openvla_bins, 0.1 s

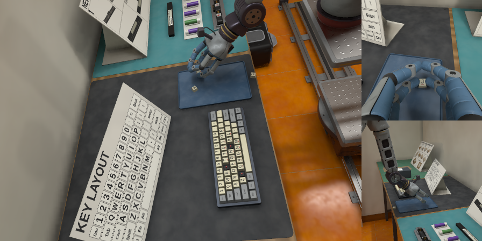R 50 -173 940, -58 57 58, -19 -79 59, 0, tips 18 -6 146, 18 6 146, -18 14 147, -18 -12 147. Base. Camera 731, -21 -55 -81

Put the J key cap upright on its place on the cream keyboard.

131 136 116 129 129 130 1 128 128 128 128 128 128 128 128 128 128 128 128 128 128 128
